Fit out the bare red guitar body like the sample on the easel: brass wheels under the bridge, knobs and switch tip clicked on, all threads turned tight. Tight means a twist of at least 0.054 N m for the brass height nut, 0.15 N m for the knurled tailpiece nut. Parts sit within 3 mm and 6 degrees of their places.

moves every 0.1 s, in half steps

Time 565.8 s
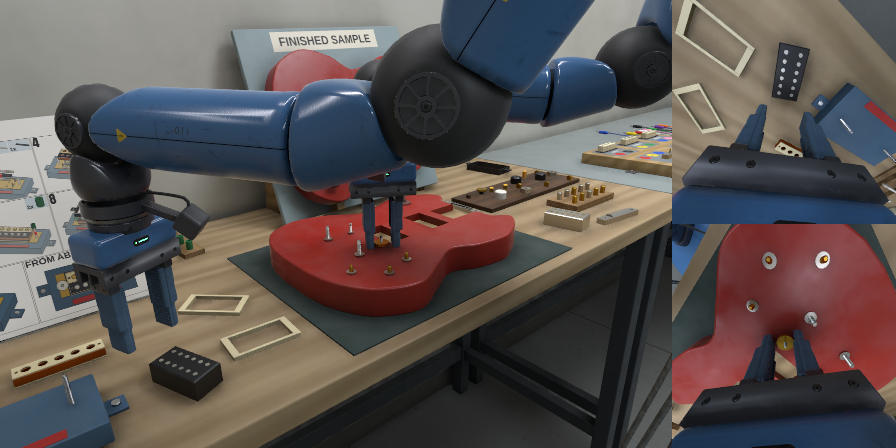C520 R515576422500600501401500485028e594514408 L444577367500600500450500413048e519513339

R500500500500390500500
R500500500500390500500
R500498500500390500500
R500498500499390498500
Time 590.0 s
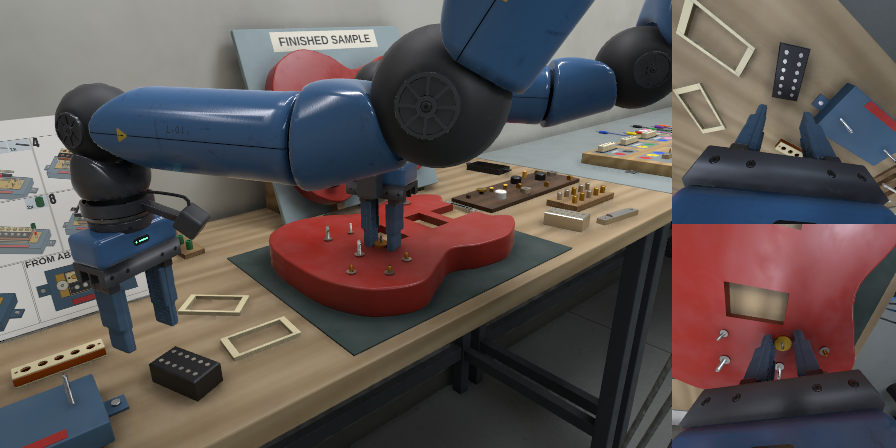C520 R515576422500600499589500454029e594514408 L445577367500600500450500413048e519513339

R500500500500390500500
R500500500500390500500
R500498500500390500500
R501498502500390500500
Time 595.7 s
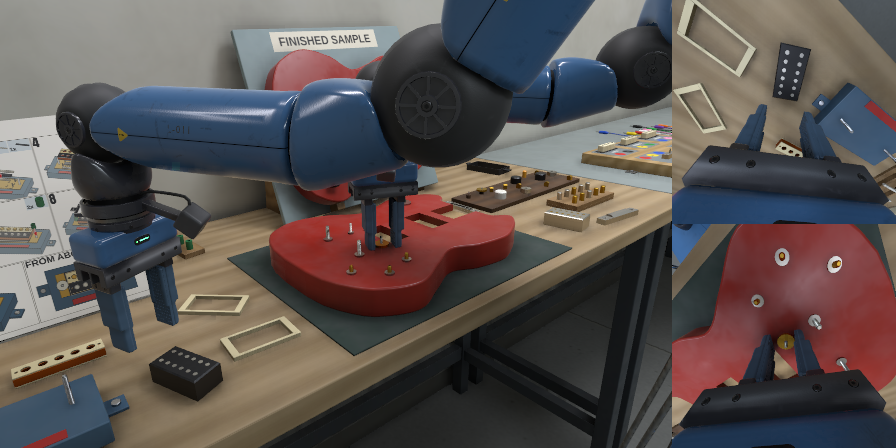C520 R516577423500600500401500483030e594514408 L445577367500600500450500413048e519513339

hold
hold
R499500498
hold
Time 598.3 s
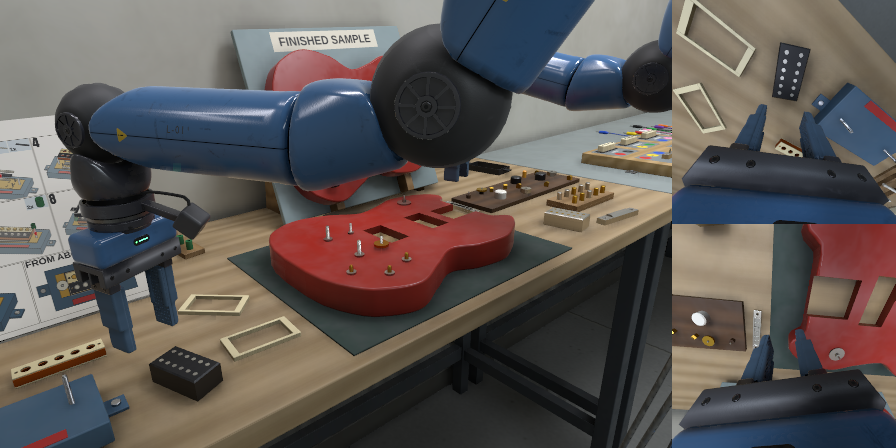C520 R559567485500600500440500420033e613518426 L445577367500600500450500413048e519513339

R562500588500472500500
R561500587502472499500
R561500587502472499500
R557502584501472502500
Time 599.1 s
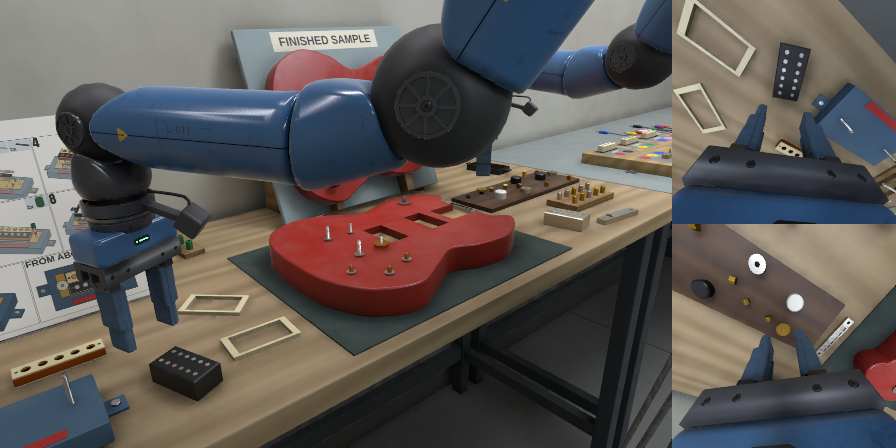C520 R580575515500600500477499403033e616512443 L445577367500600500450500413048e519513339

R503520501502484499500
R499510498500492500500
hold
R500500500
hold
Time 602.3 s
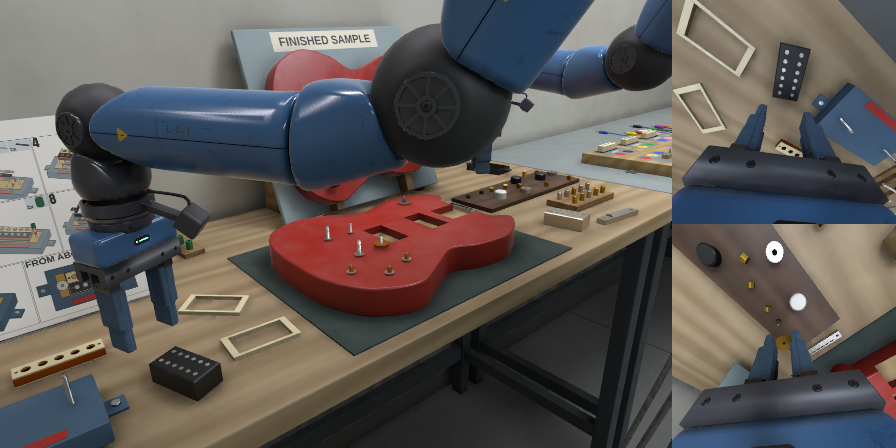C520 R578573513500600500506500400022e615513441 L445577367500600500450500413048e519513339

R433470431500448500500
R427490426500450500500
R426500424498450501500
R425500425498450501500
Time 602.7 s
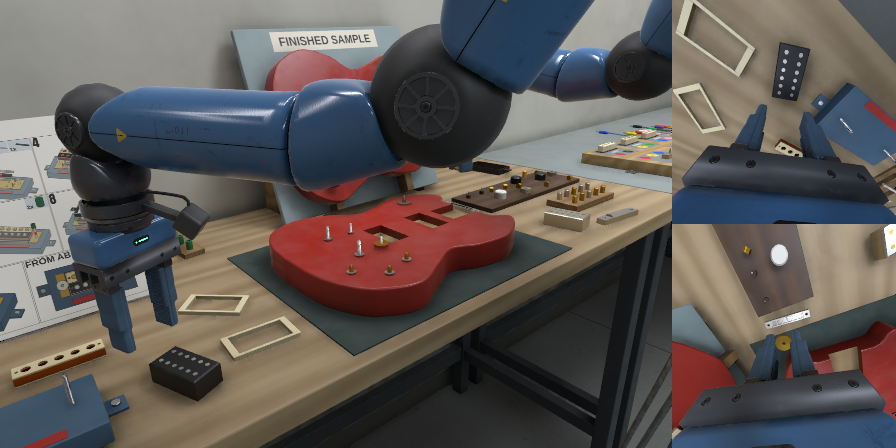C520 R561567495500600500548500412022e611515433 L444577367500600500450500413048e519513339

R425500425500450500500
R426500424500450500500
R426500424498450501500
R425500425498450501500
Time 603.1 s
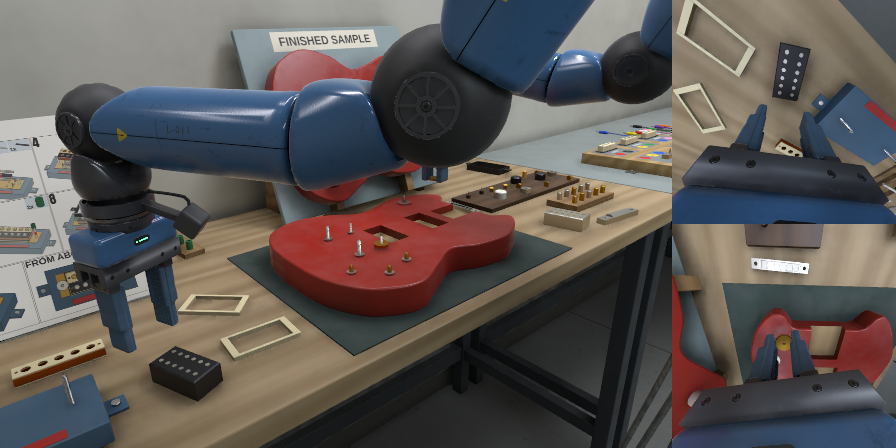C520 R544567479500600500578500437022e605515427 L445577367500600500450500413048e519513339

R425498425498450501500
R425498425500450500500
R425500425500450500500
R426500424498450501500
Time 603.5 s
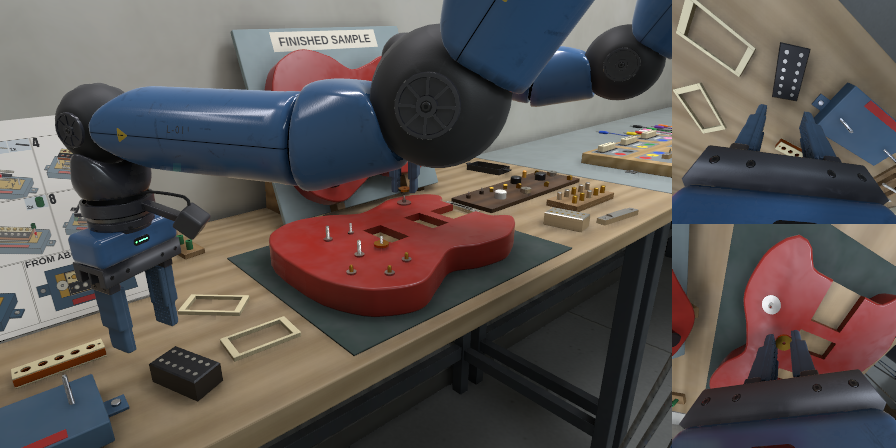C520 R529567464500600500594500466022e597513423 L445577367500600500450500413048e519513339

R426498424498450501500
R427498426499450503500
R430498429501450502500
R437498436500450500500
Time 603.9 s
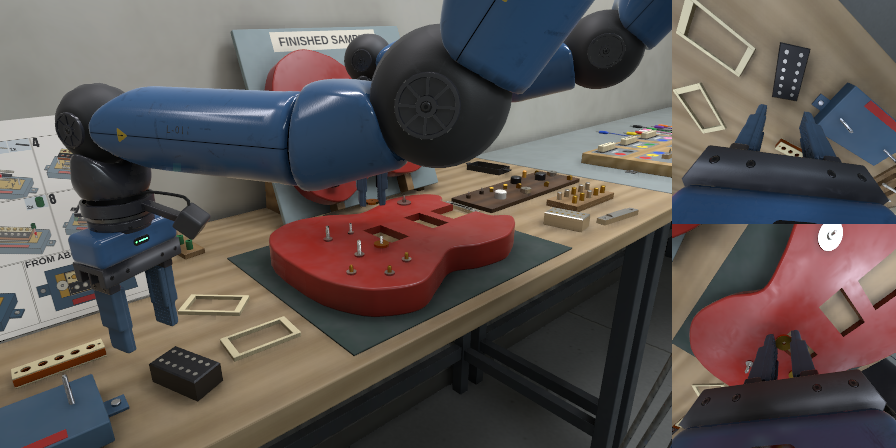C520 R511567446500600500600500509022e587508419 L445577367500600500450500413048e519513339

R453498454498454501500
R473500473498460501500
R486500485500474500500
R494498494500486500500
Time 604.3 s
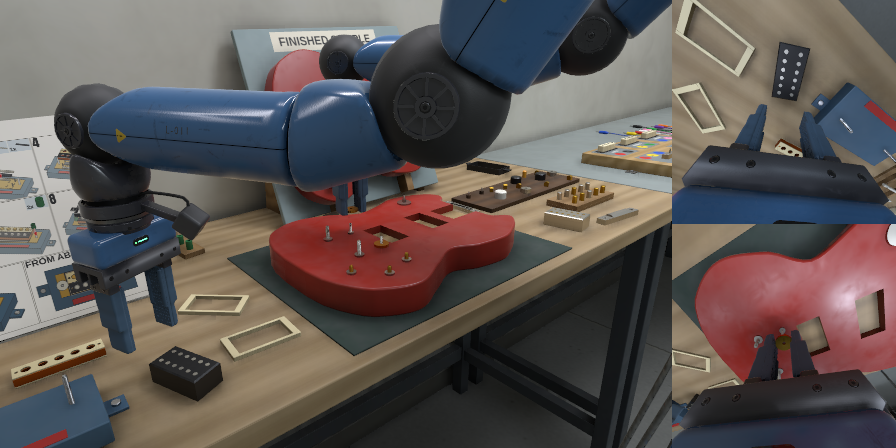C520 R504567438500600500593500538022e580504417 L444577367500600500450500413048e519513339

hold
hold
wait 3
R500500500
hold
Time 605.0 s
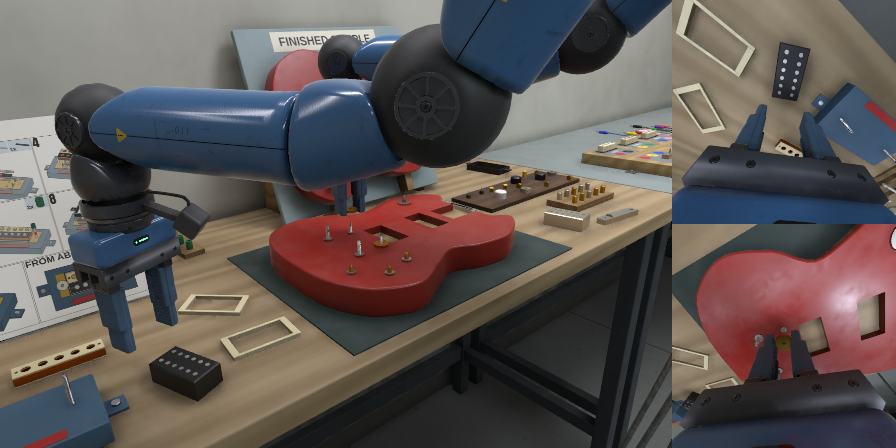C520 R503567438500600500592500540022e580503417 L444577367500600500450500413048e519513339

hold
R500514500
R498528501
R498528501
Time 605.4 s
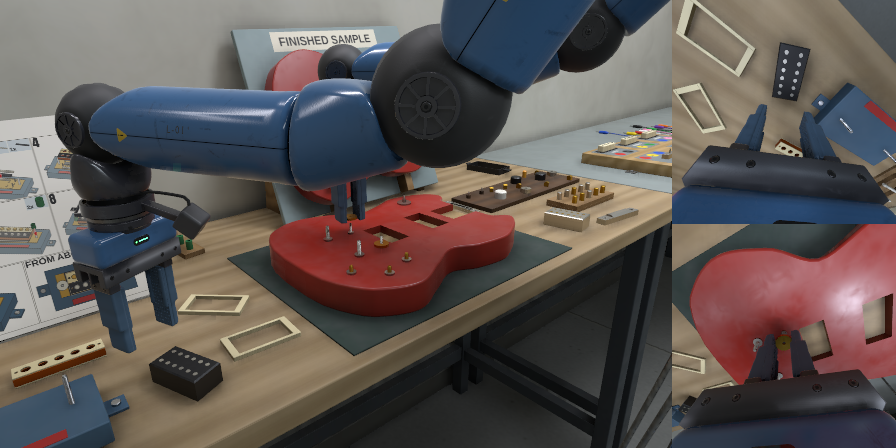C520 R503571438501600500592499540022e579503417 L445577367500600500450500413048e519513339

R500522500
R502518499
R502518499
R502522499
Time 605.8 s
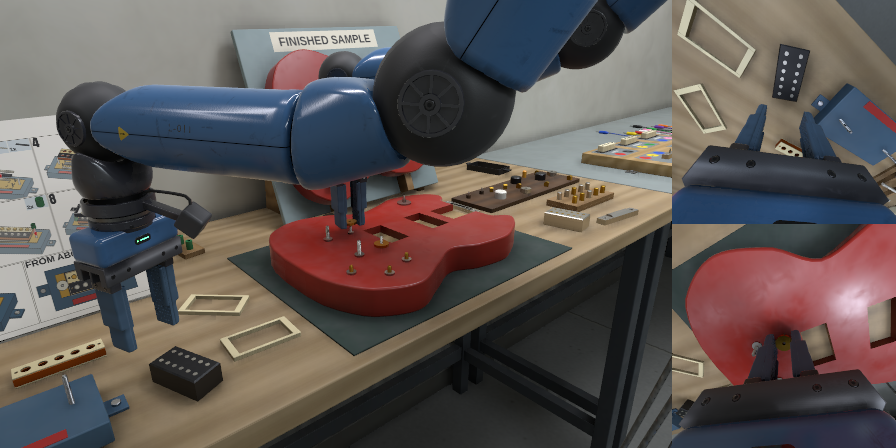C520 R503573438500600500592500540022e579502417 L445577367500600500450500413048e519513339

R502524499
hold
R500502500500498500500
R500498500501498502504
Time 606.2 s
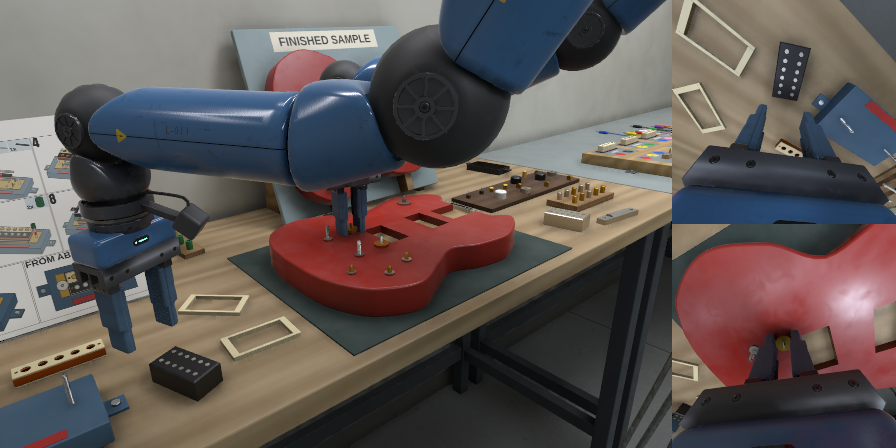C520 R503576438501600500591500541021e579502417 L444577367500600500450500413048e519513339

hold
hold
hold
hold
hold
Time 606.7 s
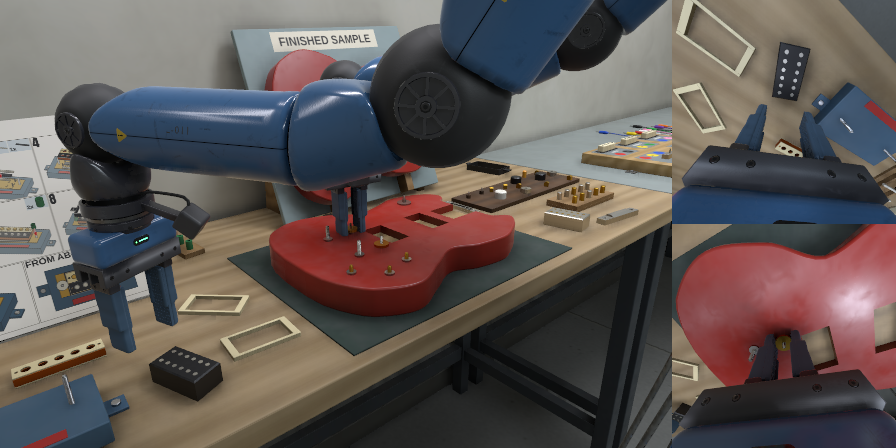C520 R503576438500600500591500541021e579502417 L444577367500600500450500413048e519513339

R498498501500546500500
R498498501500590500500
R498498501501604502500
R498498501501606502500
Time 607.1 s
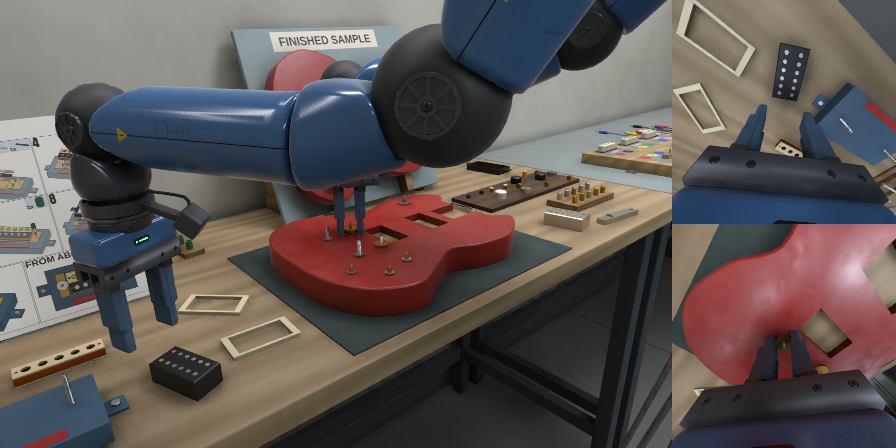C520 R503576438500600500599500489021e579502417 L445577367500600500450500413048e519513339

R498498501500606500500
R498498501500606500500
R498498501500606500500
R498500501500604500500
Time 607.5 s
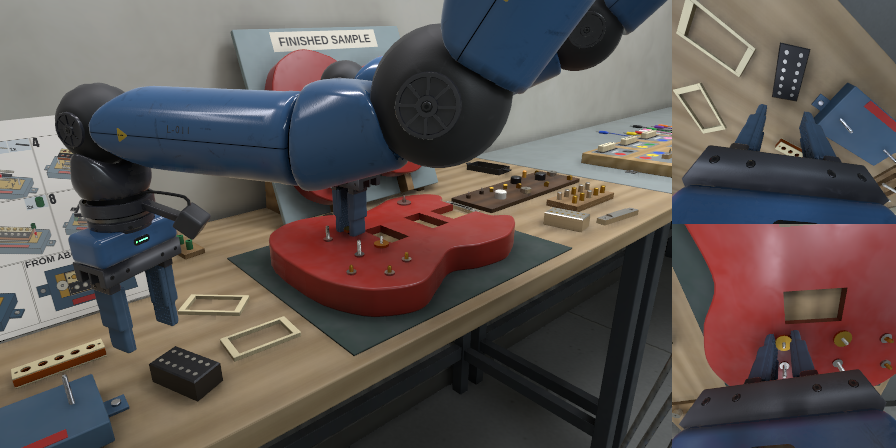C520 R503576438500600500561500421021e579502417 L445577367500600500450500413048e519513339

R498498501501604502500
R498498501501606502500
R498500501500606500500
R498500501500606500500
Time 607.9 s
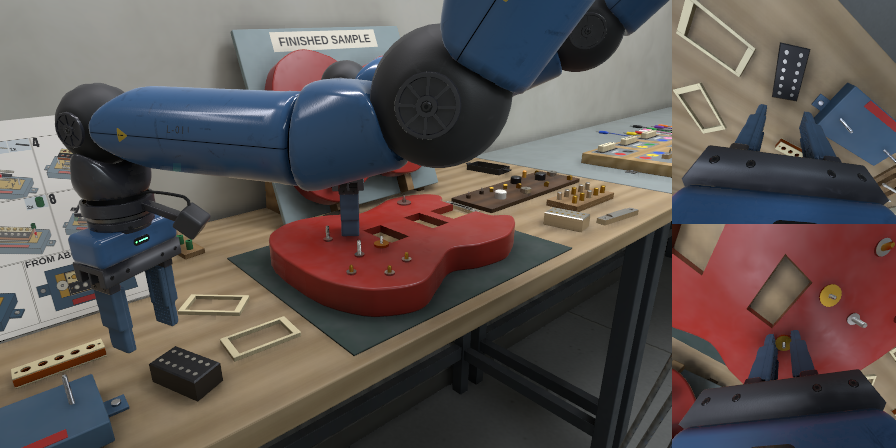C520 R503576438500600500495500400021e579503417 L445577367500600500450500413048e519513339

R498500501500606500500
R498498501500606500500
R498500501500604500500
R498500501502606499500
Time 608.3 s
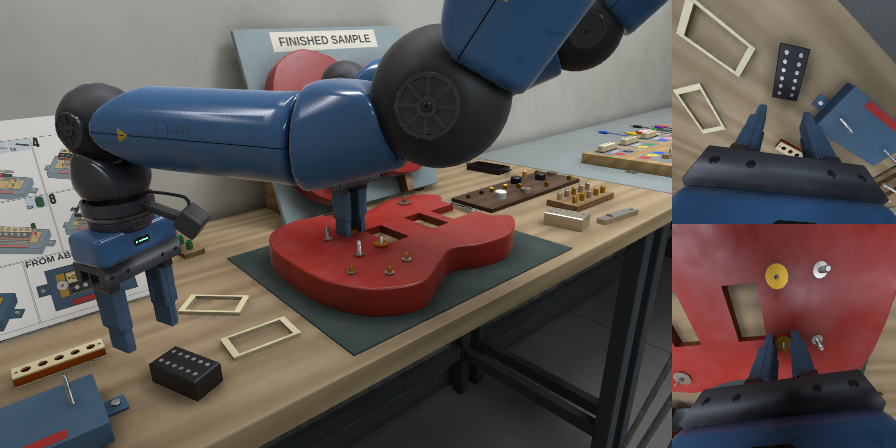C520 R503576438500600500419500442021e579503417 L445577367500600500450500413048e519513339

R498500501502606499500
R498498501500606500500
R500500500500604500500
R500500500500604500500
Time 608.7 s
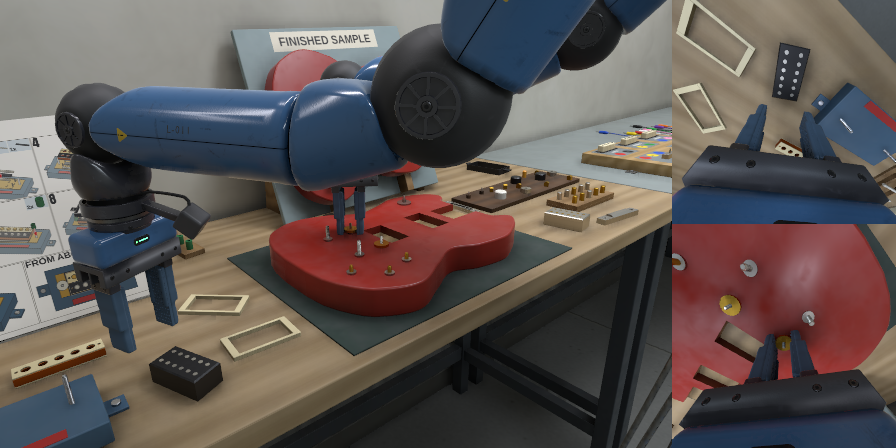C520 R503576438500600500402500518021e579502417 L445577367500600500450500413048e519513339

R500500500500606500500
R498498501500606500500
R498498501500606500500
R498498501502606499500
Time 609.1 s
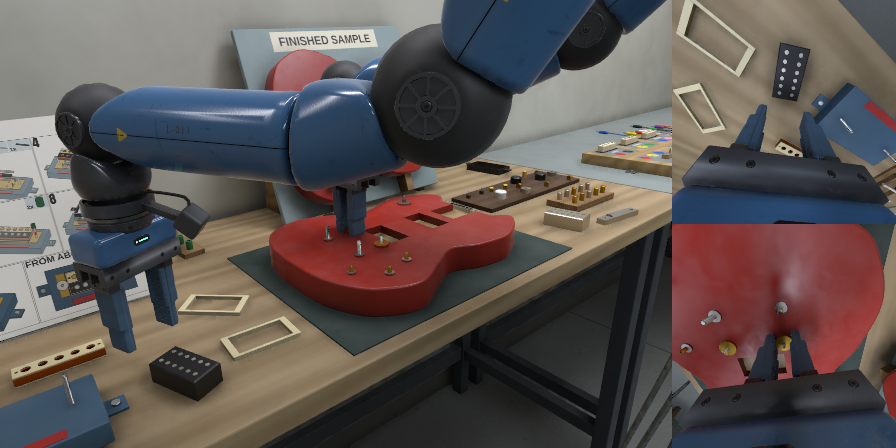C520 R503576438500600500445500583021e579502417 L445577367500600500450500413048e519513339

R498498501502604499500
R498500501500598500500
R498498501501562502500
hold
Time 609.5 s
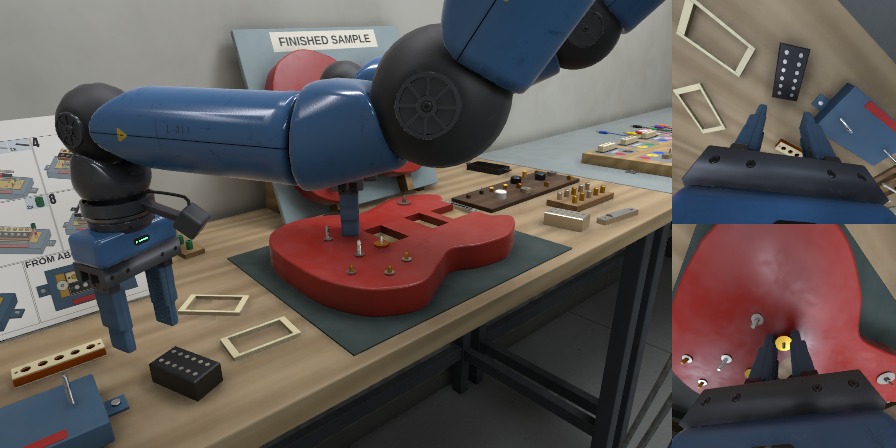C520 R503576438500600499505501600021e579502417 L445577367500600500450500413048e519513339

hold
R498498501500500500500
hold
hold
R498500501500498500510
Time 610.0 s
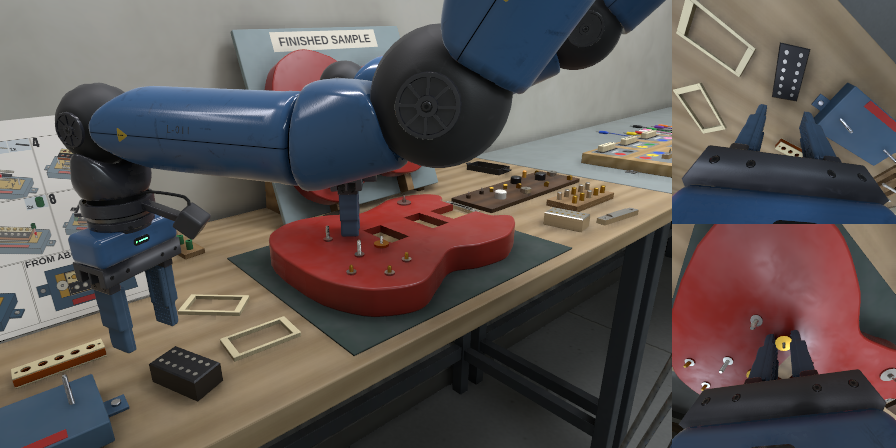C520 R503576438500600500509500600021e579502417 L445577367500600500450500413048e519513339

R498500501500498500508
hold
hold
hold
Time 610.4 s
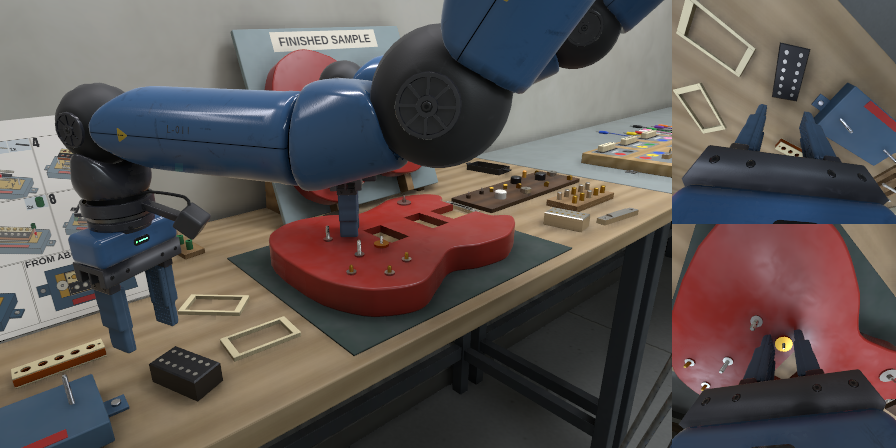C520 R503576438500600500509500600029e578502417 L445577367500600500450500413048e519513339

R502500499
R502498499500492500500
R502498499500454500500
R502498499500412500500
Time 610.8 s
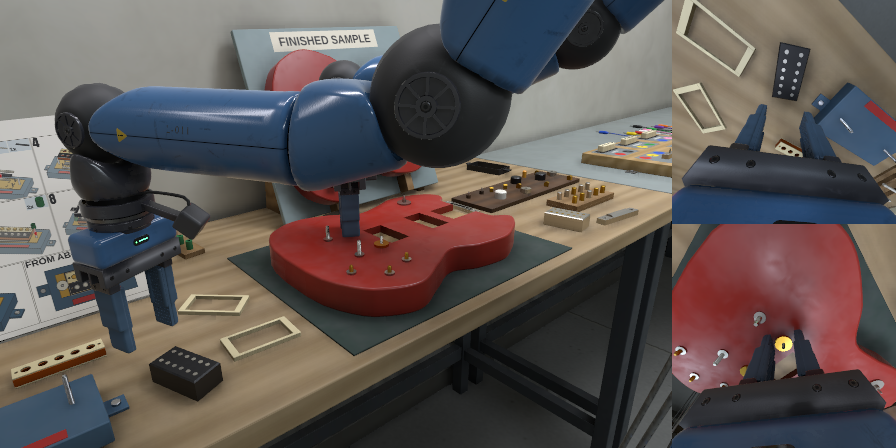C520 R503576438501600500484500599029e578502417 L445577367500600500450500413048e519513339

R502500499500394500500
R500500500500390500500
R500500500500390500500
R500500500498390501500
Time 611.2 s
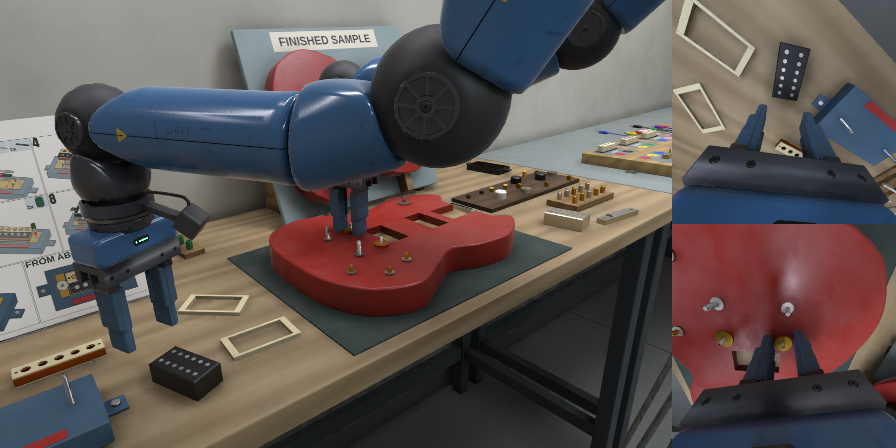C520 R503576438500600500416500555029e579502417 L444577367500600500450500413048e519513339

R502500499498390501500
R503500501500390500500
R502500499500390500500
R500498500500390500500
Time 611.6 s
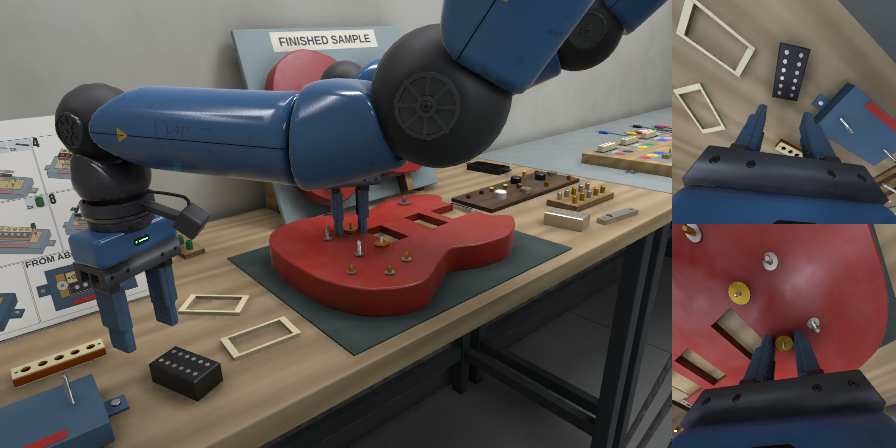C520 R503576438500600500403500475029e579502417 L445577367500600500450500413048e519513339

R500498500500390500500
R500500500500390500500
R500500500500390500500
R500498500500390500500
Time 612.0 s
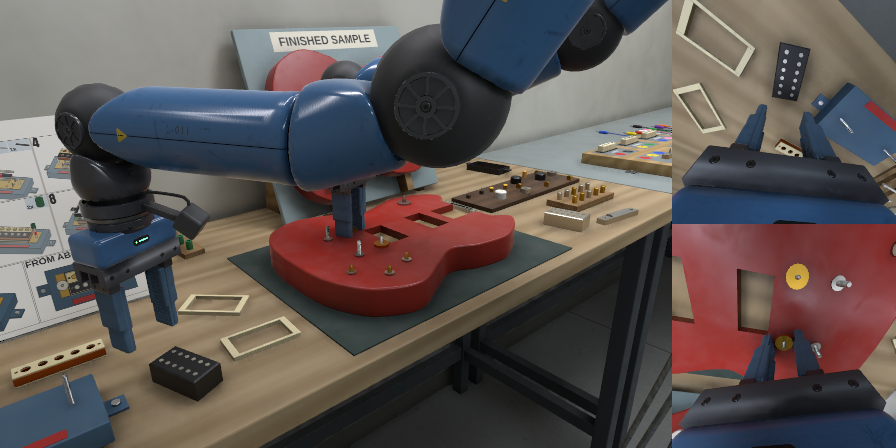C520 R503576438500600500445500416029e579503417 L444577367500600500450500413048e519513339

R500498500500390500500
R502500499500390500500
R502500499500390500500
R500498500500390500500
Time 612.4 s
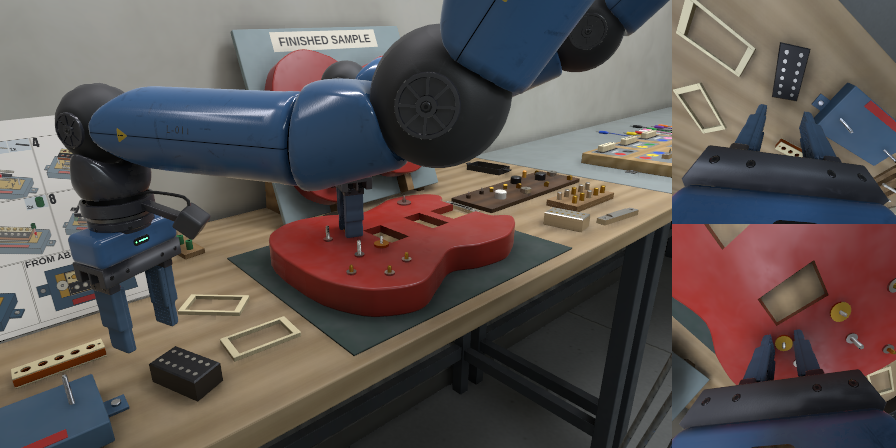C520 R503576438500600500535500406029e579503417 L445577367500600500450500413048e519513339

R500498500500390500500
R500498500500390500500
R500500500500390500500
R500500500500390500500
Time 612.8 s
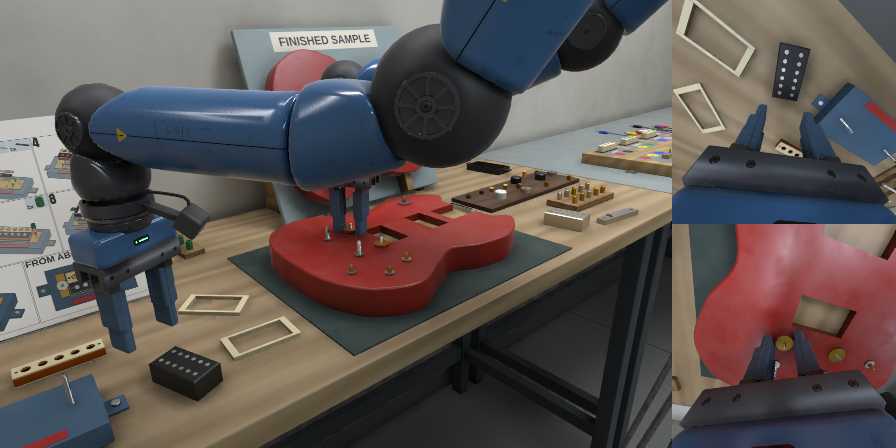C520 R503576438500600500593500464029e579503417 L444577367500600500450500413048e519513339

R500498500500390500500
R500498500500390500500
R502500499500388500500
R502500499500388500500
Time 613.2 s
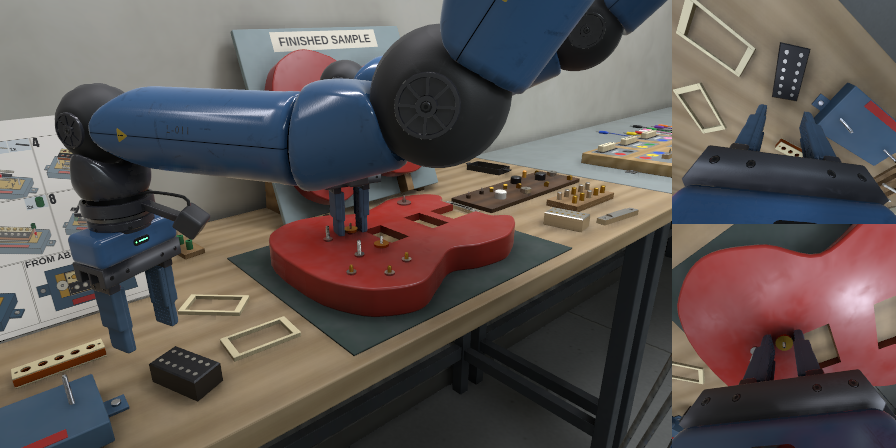C520 R503576438500600500589500545029e579502417 L444577367500600500450500413048e519513339

R500500500500390500500
R500498500500398500500
R502500499500436500500
R502500499500478500500
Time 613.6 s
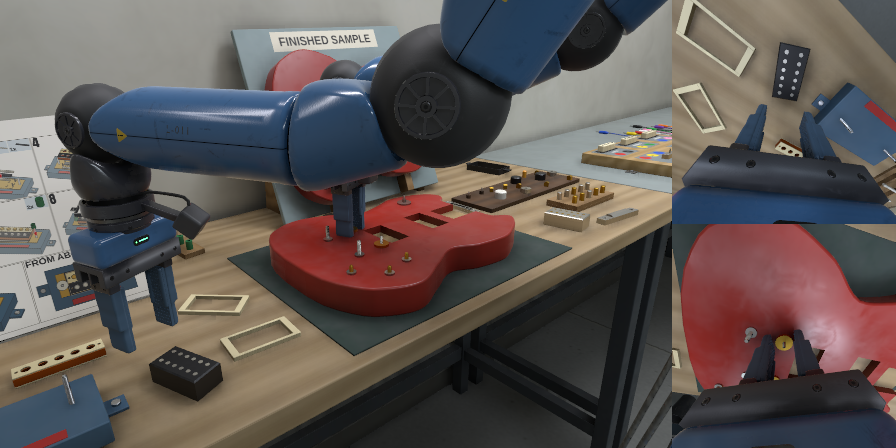C520 R503576438500600500548500588029e579502417 L444577367500600500450500413048e519513339

hold
R500498500500500500485
hold
hold
hold
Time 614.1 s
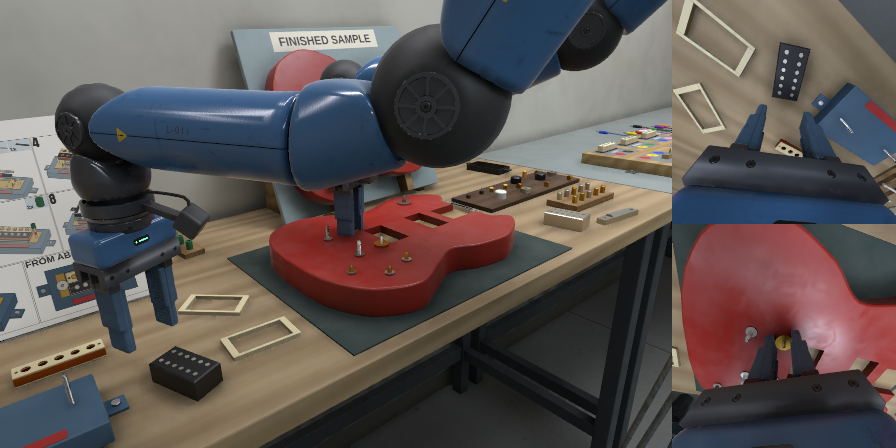C520 R503576438500600500548500588022e579502417 L444577367500600500450500413048e519513339

R500500500
hold
R500500500500508500500
R500500500500548500500
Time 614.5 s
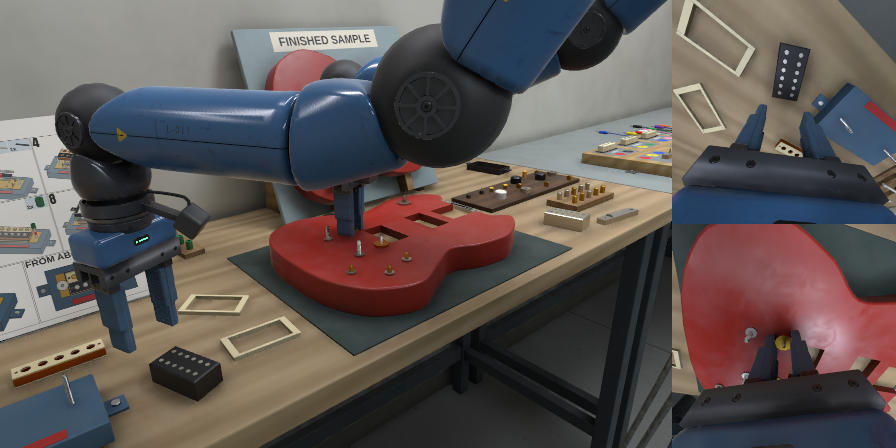C520 R503576438500600500550500587022e579502417 L445577367500600500450500413048e519513339

R500500500500588500500
R500500500500606500500
R500500500500610500500
R500500500500610500500
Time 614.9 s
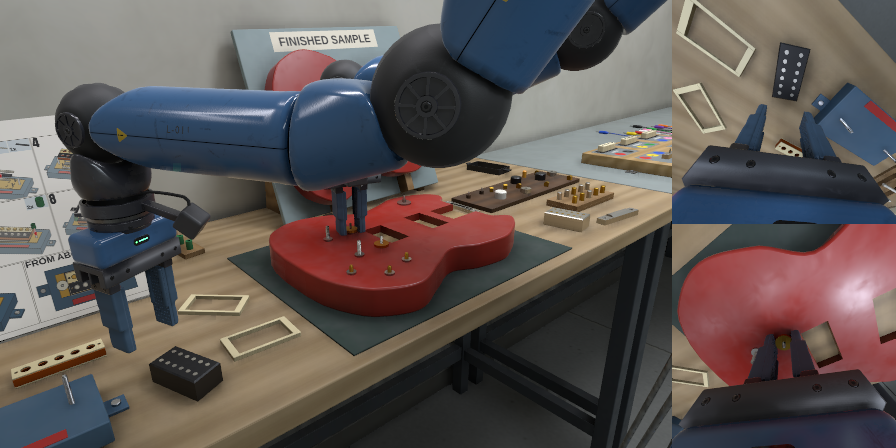C520 R503576438500600500595500530022e579502417 L445577367500600500450500413048e519513339

R500500500500610500500
R500500500500610500500
R500500500500610500500
R500500500500610500500
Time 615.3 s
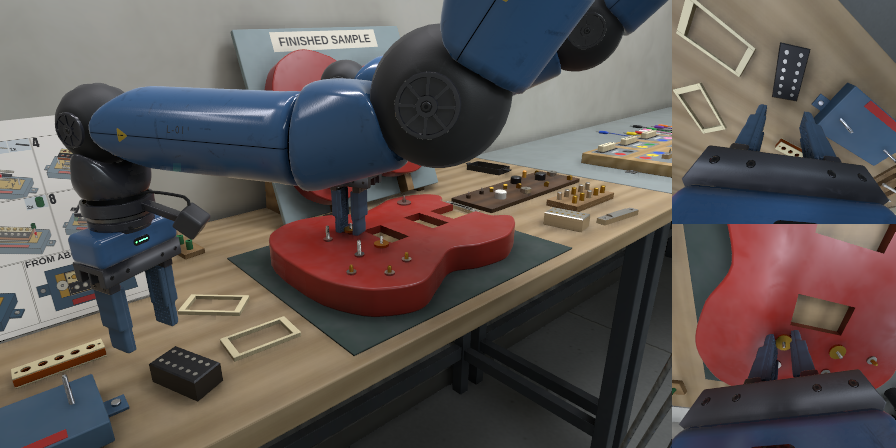C520 R503576438500600500580500440022e579503417 L445577367500600500450500413048e519513339

R500500500500610500500
R500500500502610499500
R500500500502610499500
R500500500500610500500
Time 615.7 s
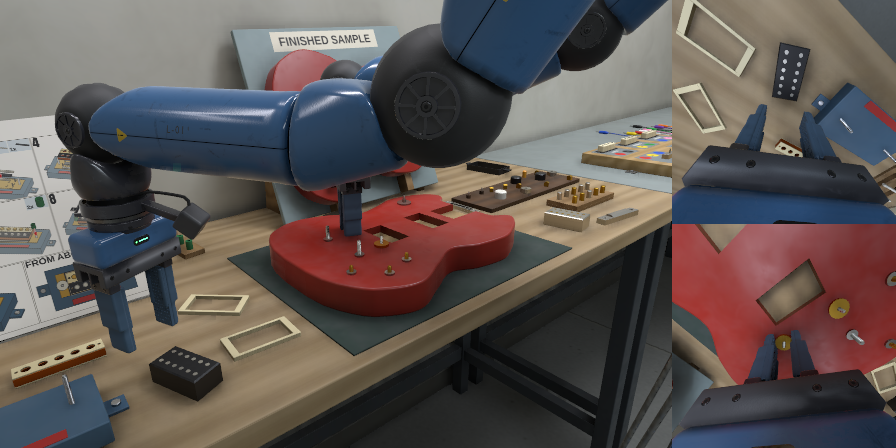C520 R503576438500600500510500400022e579502417 L445577367500600500450500413048e519513339

R500500500500610500500
R500500500500610500500
R500500500500610500500
R500500500500610500500
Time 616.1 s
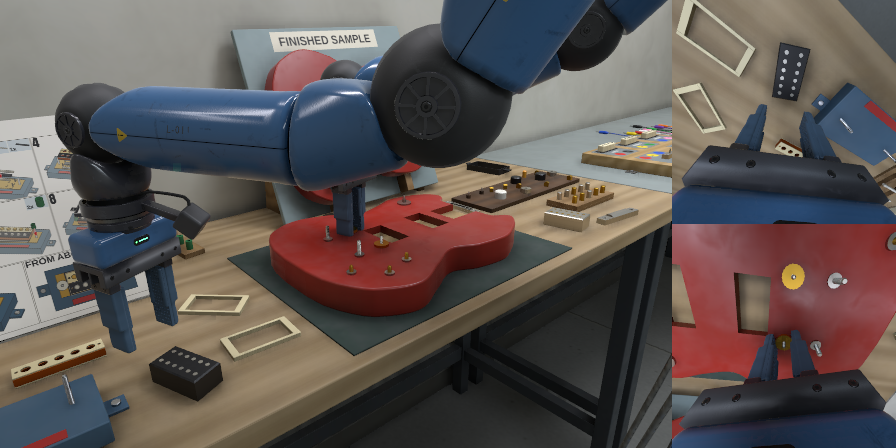C520 R503576438500600500433500426022e579502417 L445577367500600500450500413048e519513339

R500500500500612500500
R500500500502612499500
R500500500502610499500
R500500500502610499500
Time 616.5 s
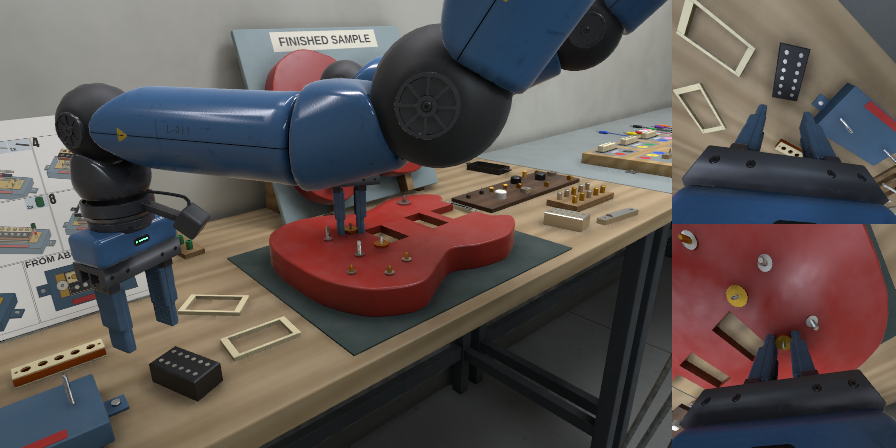C520 R503576438500600500400500501022e579502417 L445577367500600500450500413048e519513339

R500500500500610500500
R500500500500610500500
R500500500500610500500
R500500500500610500500
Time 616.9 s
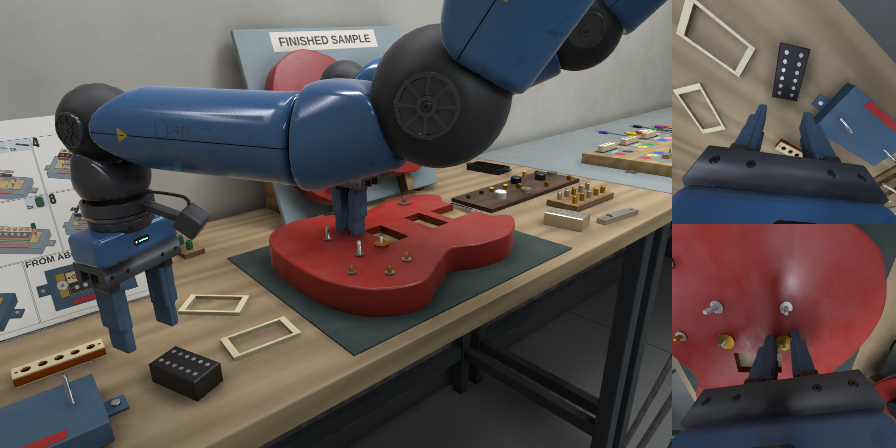C520 R503576438500600500434500575022e579502417 L445577367500600500450500413048e519513339

R500500500500610500500
R500500500502610499500
R500500500502602499500
R500500500500564500500
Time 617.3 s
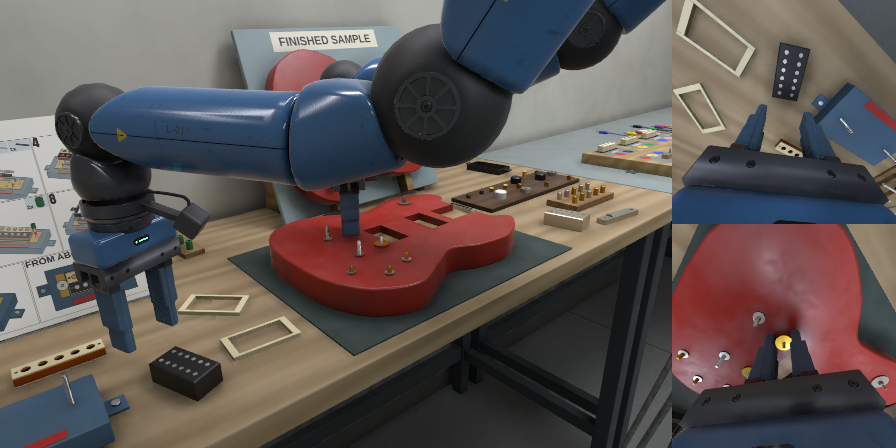C520 R503576438501600500498500600022e579502417 L445577367500600500450500413048e519513339

hold
R500500500500504500500
hold
hold
R500500500500498500510
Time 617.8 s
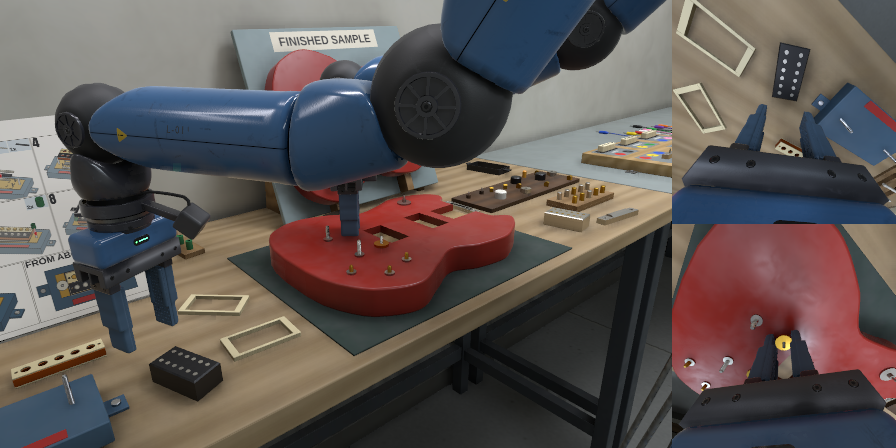C520 R503576438500600500509500600022e579502417 L445577367500600500450500413048e519513339

R500500500500498500507
R500500500500500500500
hold
R500500500500494500500
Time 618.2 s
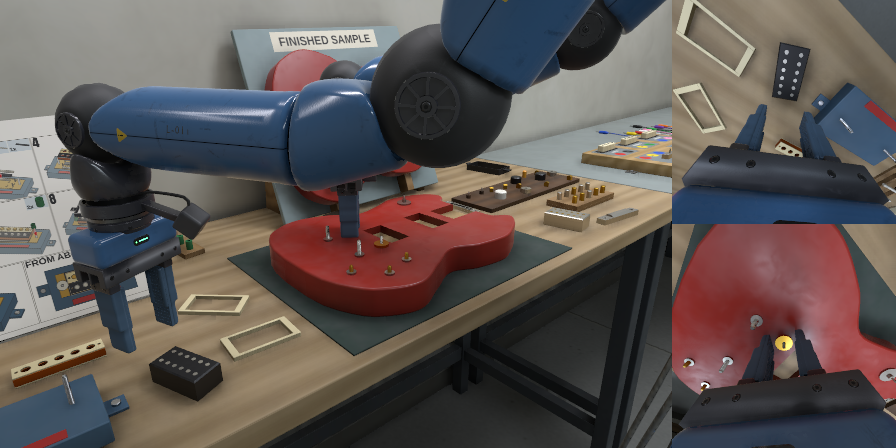C520 R503576438500600500509500600032e579502417 L444577367500600500450500413048e519513339

R500500500500456500500
R500498500500418500500
R502498499500400500500
R502500499498398501500
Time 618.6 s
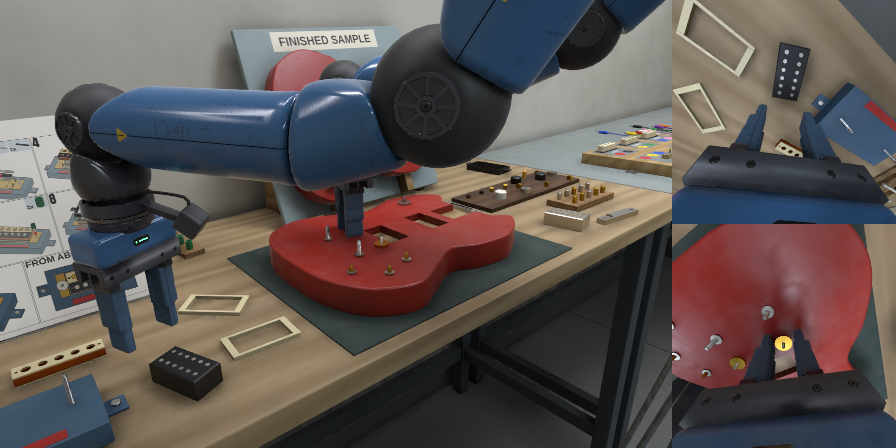C520 R503576438500600500458500591029e579502417 L444577367500600500450500413048e519513339

R500500500498398501500
R500500500500396500500
R500500500500396500500
R500498500500398500500
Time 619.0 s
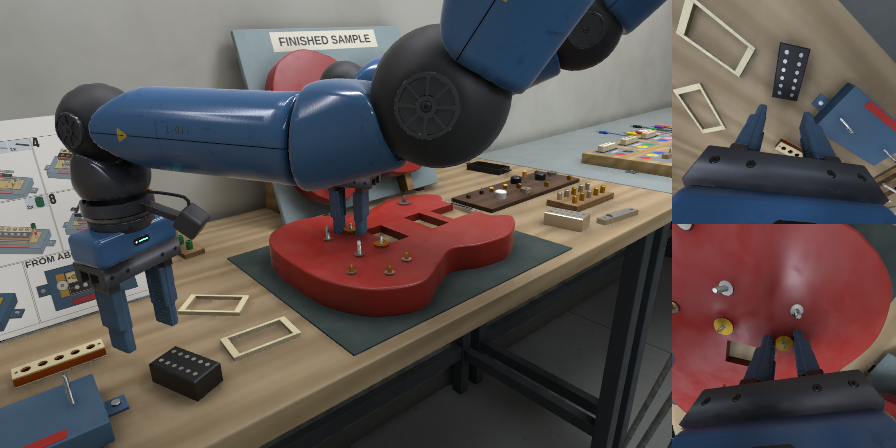C520 R503576438500600500406500534029e579502417 L445577367500600500450500413048e519513339

R500498500500398500500
R502500499500396500500
R502500499500396500500
R500500500500398500500
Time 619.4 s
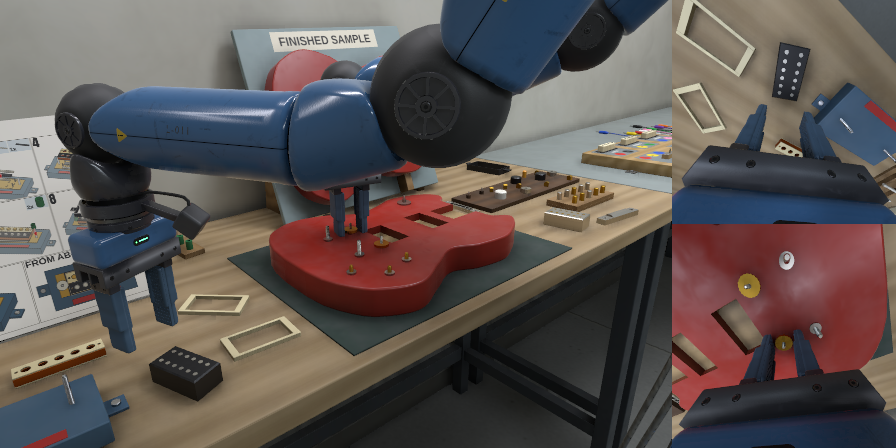C520 R503576438500600500409500458029e579503417 L444577367500600500450500413048e519513339

R500498500500398500500
R500498500500398500500
R500500500500398500500
R500500500500396500500
